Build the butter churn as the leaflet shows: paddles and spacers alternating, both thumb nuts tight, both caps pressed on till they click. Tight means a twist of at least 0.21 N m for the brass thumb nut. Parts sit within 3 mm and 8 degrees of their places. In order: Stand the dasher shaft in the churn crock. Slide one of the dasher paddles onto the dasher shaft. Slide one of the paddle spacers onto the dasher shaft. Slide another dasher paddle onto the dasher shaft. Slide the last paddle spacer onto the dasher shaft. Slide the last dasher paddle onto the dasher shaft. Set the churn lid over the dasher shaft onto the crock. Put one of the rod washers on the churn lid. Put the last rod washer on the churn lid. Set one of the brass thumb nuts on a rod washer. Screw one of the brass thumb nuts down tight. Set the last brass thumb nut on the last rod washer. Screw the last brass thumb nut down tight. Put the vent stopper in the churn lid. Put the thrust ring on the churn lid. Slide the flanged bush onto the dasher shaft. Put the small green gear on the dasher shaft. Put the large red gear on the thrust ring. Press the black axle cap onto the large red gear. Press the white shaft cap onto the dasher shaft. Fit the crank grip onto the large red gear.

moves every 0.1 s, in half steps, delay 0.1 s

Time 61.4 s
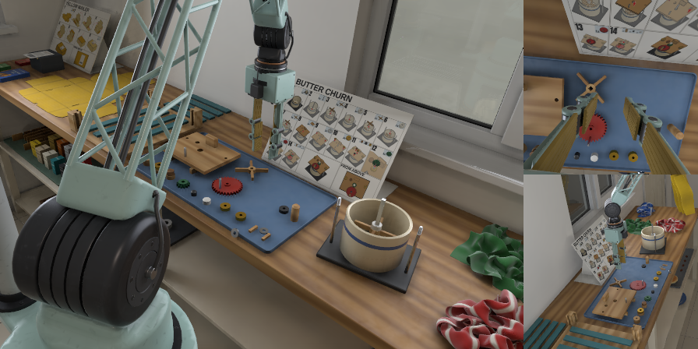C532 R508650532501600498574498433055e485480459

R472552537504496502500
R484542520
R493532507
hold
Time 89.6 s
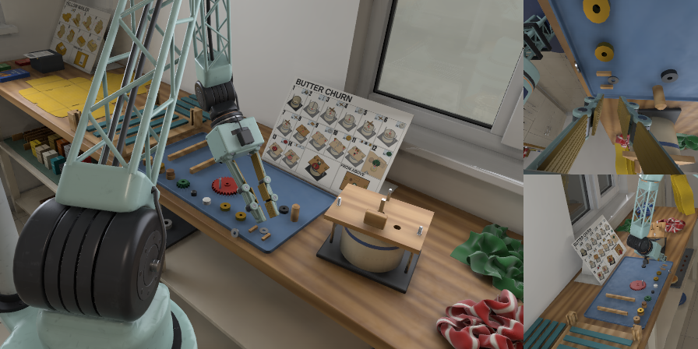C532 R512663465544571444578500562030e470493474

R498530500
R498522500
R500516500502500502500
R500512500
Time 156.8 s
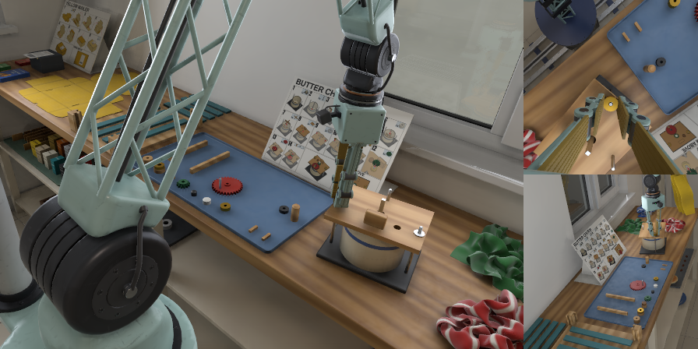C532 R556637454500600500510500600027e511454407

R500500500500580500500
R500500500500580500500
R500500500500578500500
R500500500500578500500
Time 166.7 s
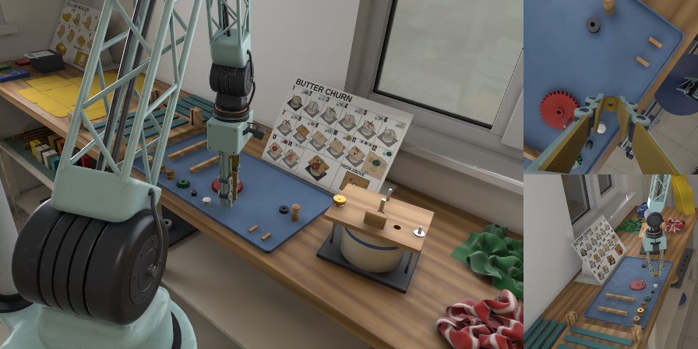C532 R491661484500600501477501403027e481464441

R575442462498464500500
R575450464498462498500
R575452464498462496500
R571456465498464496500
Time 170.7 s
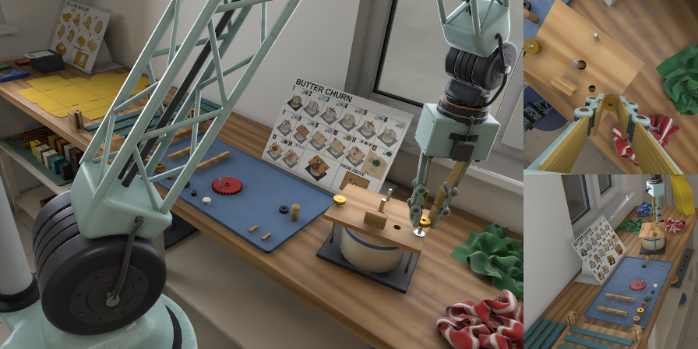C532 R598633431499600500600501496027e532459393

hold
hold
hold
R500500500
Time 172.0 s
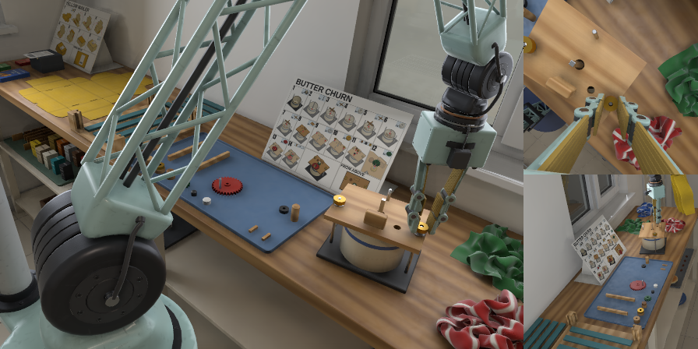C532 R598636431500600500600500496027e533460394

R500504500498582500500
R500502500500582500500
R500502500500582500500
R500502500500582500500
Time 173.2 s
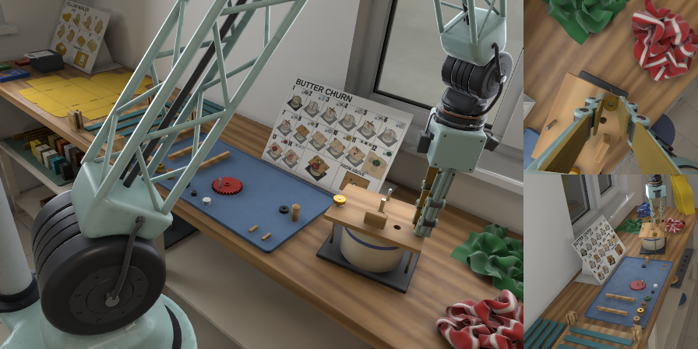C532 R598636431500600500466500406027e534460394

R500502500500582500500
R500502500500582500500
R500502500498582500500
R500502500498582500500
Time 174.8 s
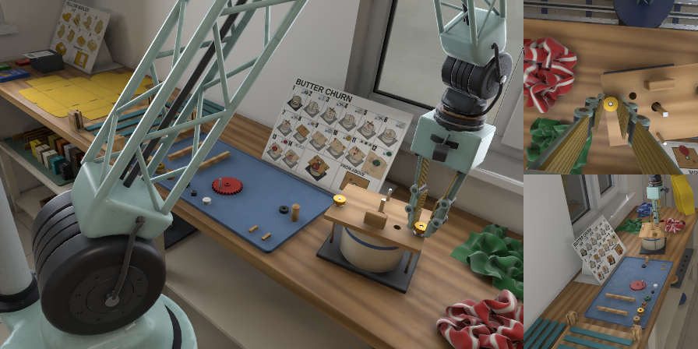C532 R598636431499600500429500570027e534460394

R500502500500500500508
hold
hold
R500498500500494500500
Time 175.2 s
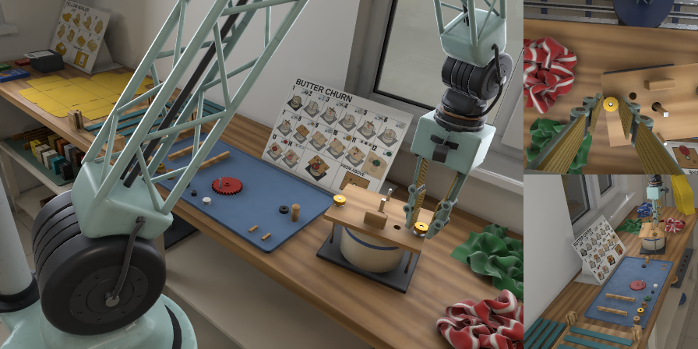C532 R598637431499600500429500570035e534460394

R500498500500466500500
R500500500500436500500
R500500500500422500500
R500500500500418500500
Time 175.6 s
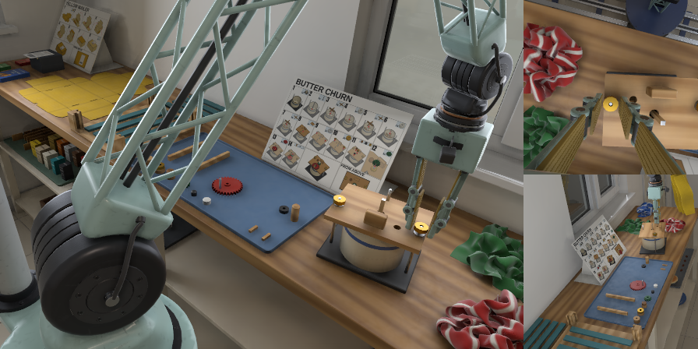C532 R598637431500600499410500544035e534460394

R500500500500420500500
R500500500500420502500
R500500500500420502500
R500500500500422500500
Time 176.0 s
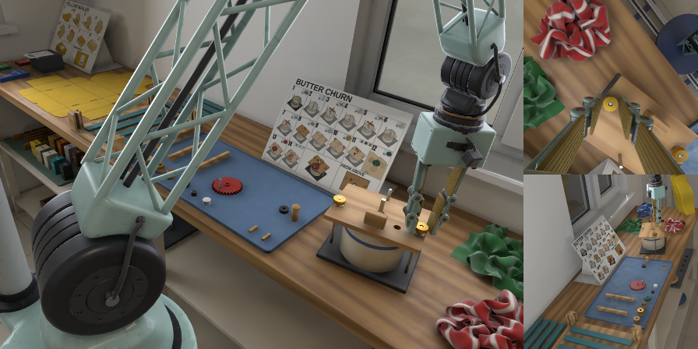C532 R598637431499600499400499492035e534460394

R500500500502422500500
R500500500502420500500
R500500500500420500500
R500500500500422500500
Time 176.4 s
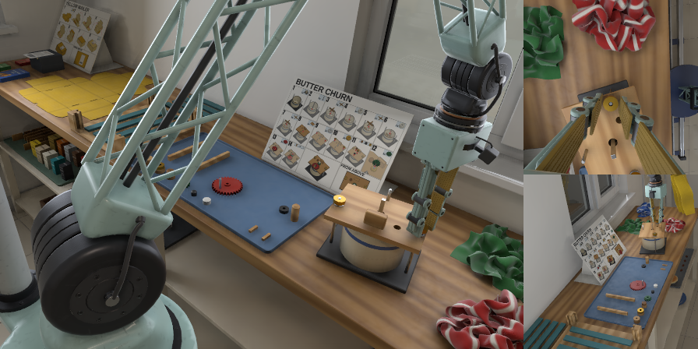C532 R598637431500600500428500431035e534460394

R500500500500422502500
R500500500500420502500
R500500500500420500500
R500500500500420500500
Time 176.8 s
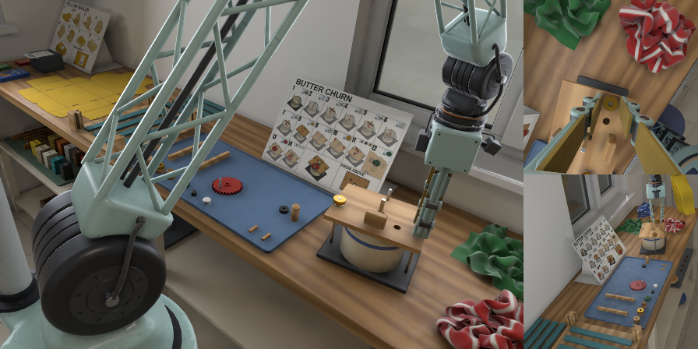C532 R598637431499600500480499402035e534460394

R500500500500422500500
R500500500500422500500
R500500500500420500500
R500500500500420500500
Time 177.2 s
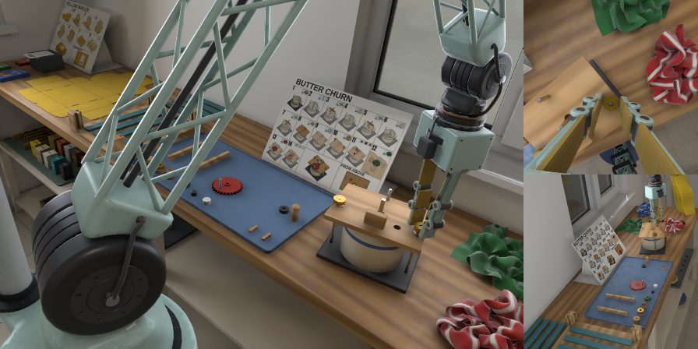C532 R598637431500600499539500408035e534460394

R500500500500422502500
R500500500500422502500
R502500500502420500500
R500500500502420500500
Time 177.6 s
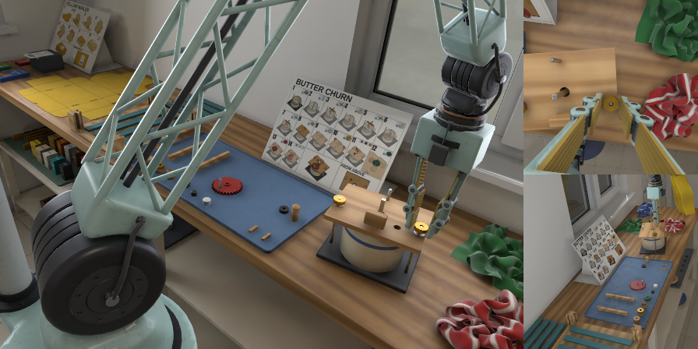C532 R598637431499600499584500446035e534460394

R500500500500420500500
R500500500500422500500
R500500500500422500500
R500500500500420500500
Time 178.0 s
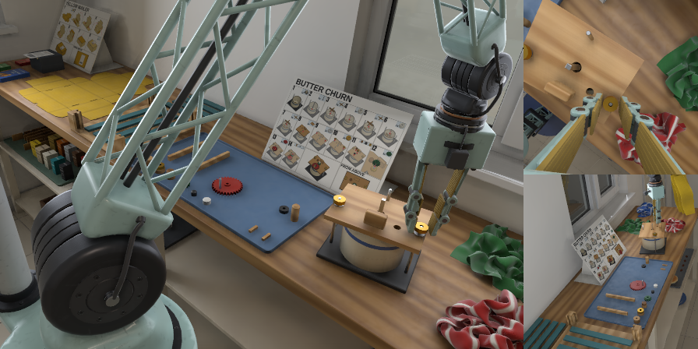C532 R598637431500600500600500503035e534460394

R500500502500420500500
R500500500500422500500
R500500498500422502500
R500500500500420502500
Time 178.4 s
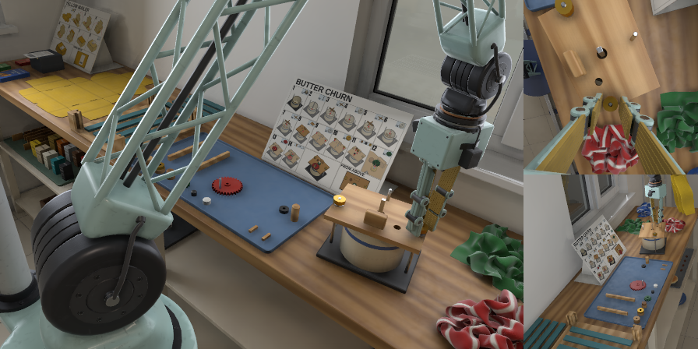C532 R598636431500600499580501560035e534460394

R500500500500420500500
R500500500502420500500
R500500500502422500500
R500500500500422500500
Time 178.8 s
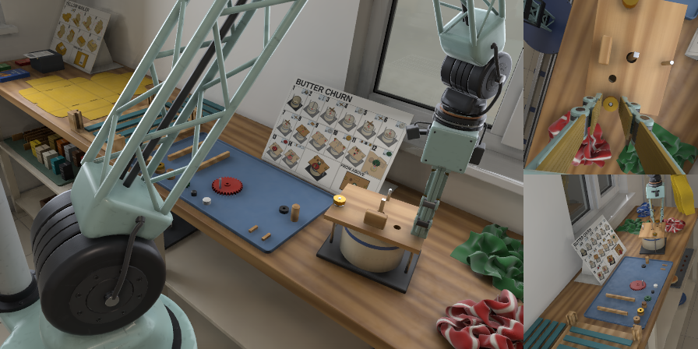C532 R598637431500600500532501595035e534460394

R498500500500442500500
R500500500500474500500
hold
R500500500500500500486
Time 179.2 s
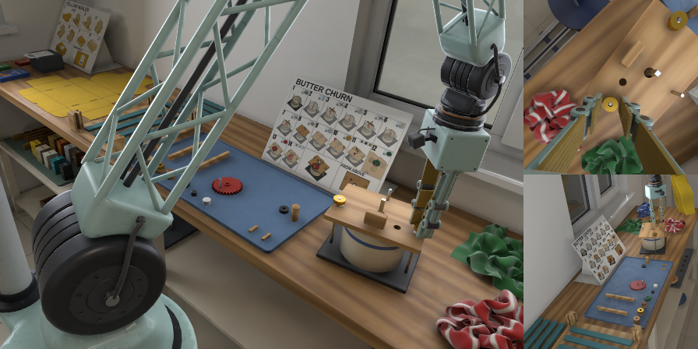C532 R598637431500600499498501600035e534460394

hold
hold
hold
hold
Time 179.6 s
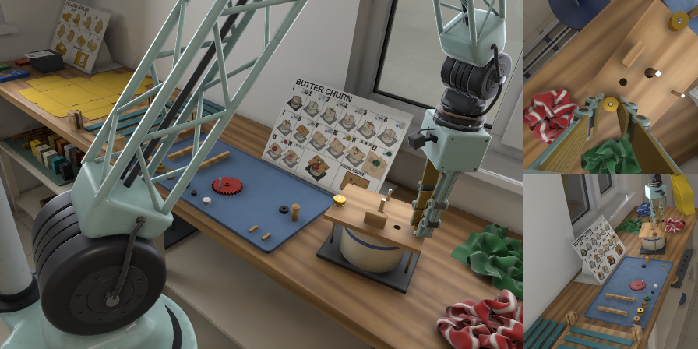C532 R598637431500600499498501600027e534460394

R500498500500502500492
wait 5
R500496500
hold
hold
R500496500500532500500
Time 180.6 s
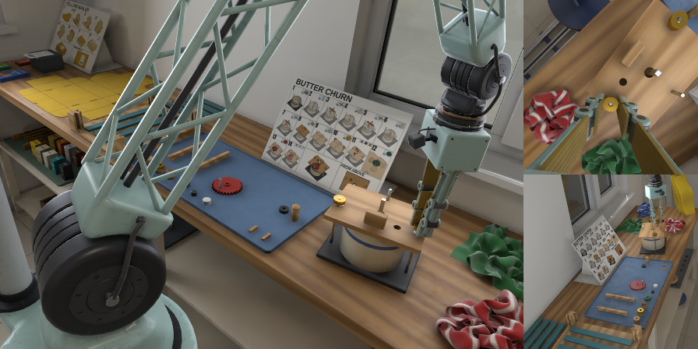C532 R598637431500600499499501600027e534460394

R500496500500566500500
R500496500500580500500
R500496500500580500500
R500496500500580500500
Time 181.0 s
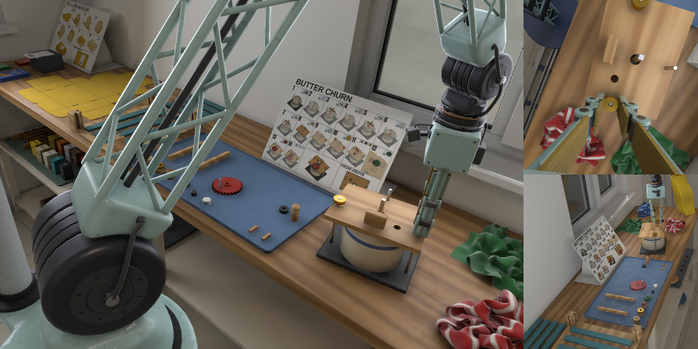C532 R598637431499600500551501586027e534460394

R500496500498580500500
R500496500498578500500
R500496500500578500500
R500496500500580500500
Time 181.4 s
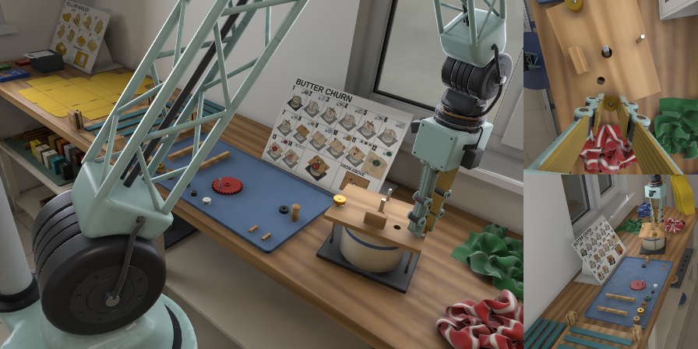C532 R598637431499600500587501549027e534460394

R500496500498580500500
R500496500498580500500
R500496500500580500500
R500496500500578500500
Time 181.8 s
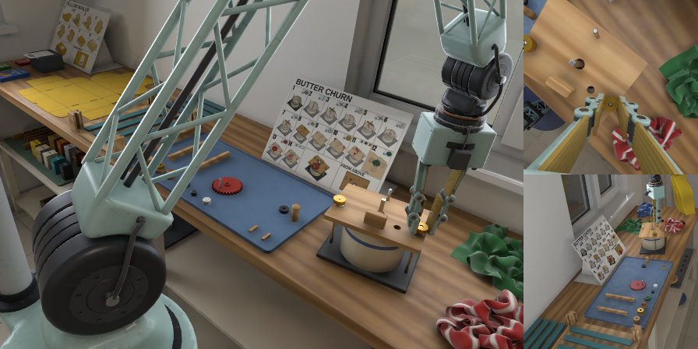C532 R598637431499600500598501482027e534460394

R500496500500578500500
R500496500500580498500
R500496500498580498500
R500496500498580500500
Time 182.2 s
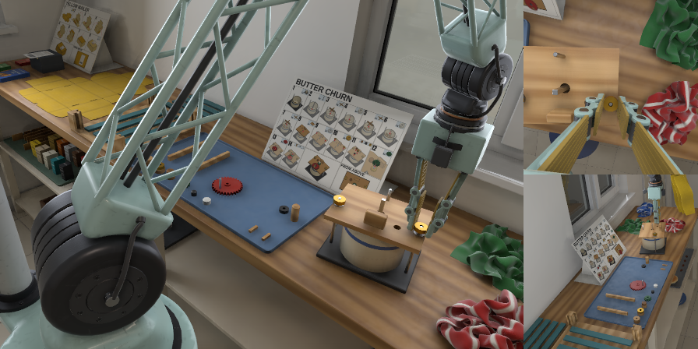C532 R598637431500600499571500430027e534460394

R500496500500580500500
R500496500500578498500
R500496500500578500500
R500496500500580500500
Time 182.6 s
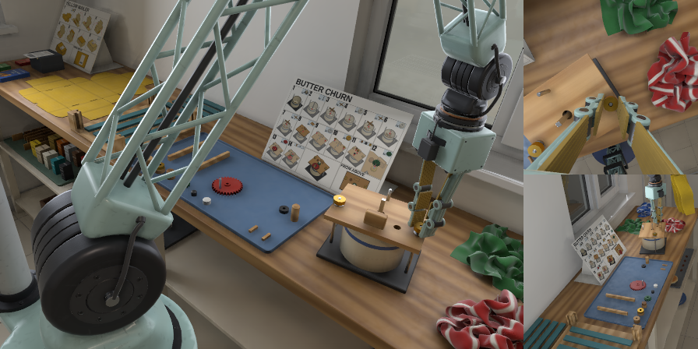C532 R598637431499600500519500402027e534461394

R500496500498580500500
R500496500500580500500
R500496500500580500500
R500496500498578498500
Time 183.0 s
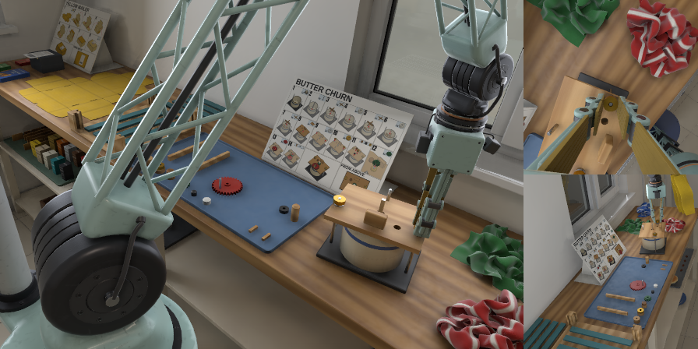C532 R598637431499600500460500409027e534461394

R500496500498580500500
R500496500500580500500
R500496500500580500500
R500496500500580500500
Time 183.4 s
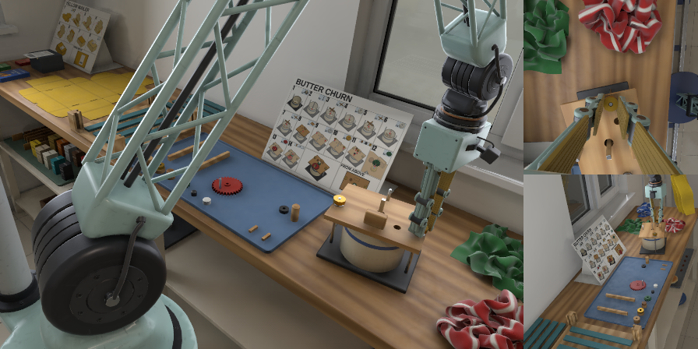C532 R598637431500600499415499448027e534461394

R500496500500578500500
R500496500500578500500
R500496500498580500500
R500496500500580500500
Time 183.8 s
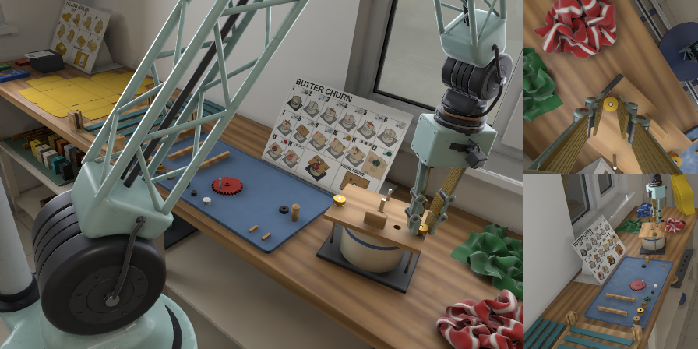C532 R598637431499600500400499505027e534461394

R500496500500580498500
R500496500500580500500
R500496500498578500500
R500496500498558498500
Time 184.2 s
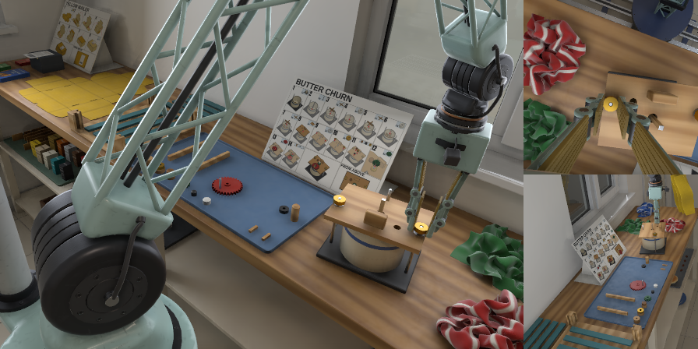C532 R598637431499600500421499561027e534461394

R500496500500526500500
hold
hold
R500500500500500500500
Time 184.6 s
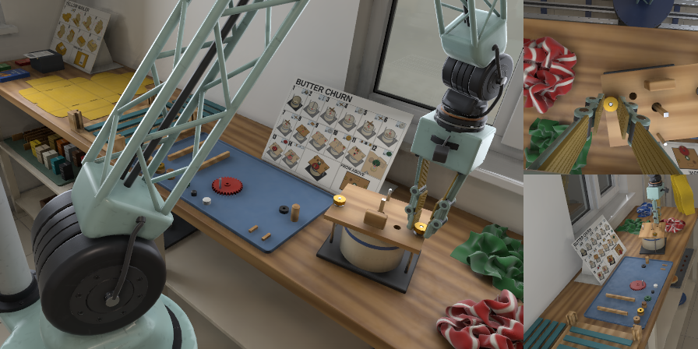C532 R598637431499600500428500570027e534461394

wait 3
R500500500500500500510
R500500500500500500508
hold
hold
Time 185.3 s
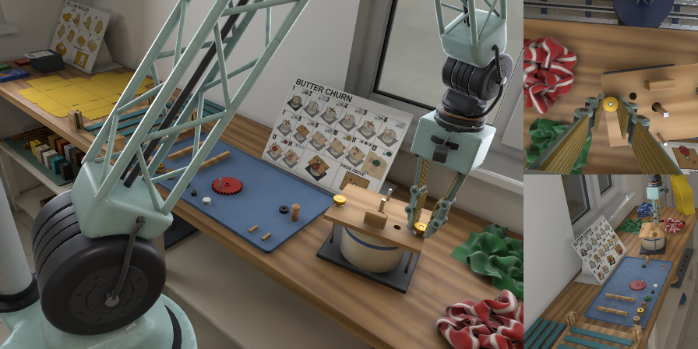C532 R598637431499600500429500570032e534461394

R500500500500496500500
R500498500500468500500
R500496500500438500500
R500496500500424500500
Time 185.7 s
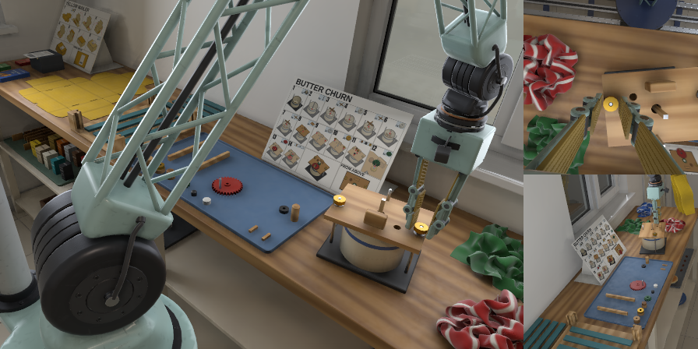C532 R598637431499600500418500557035e534460394

R500498500500420500500
R500500500500420500500
R500500500500420500500
R500500500500420500500
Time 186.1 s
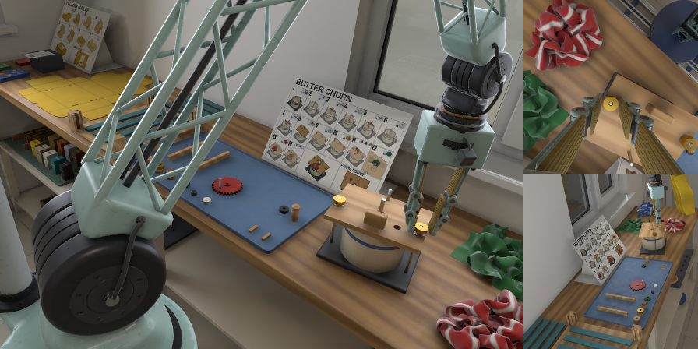C532 R598636431500600499400500501035e533460394

R500500500500420502500
R500500500500422502500
R500500500502422500500
R500500500502420500500
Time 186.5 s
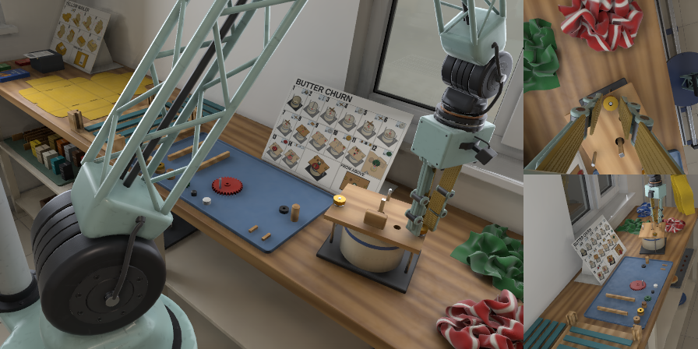C532 R598636431499600499417499444035e534460394

R500498500500420500500
R500500500500422500500
R500500500500422502500
R500500500500420502500
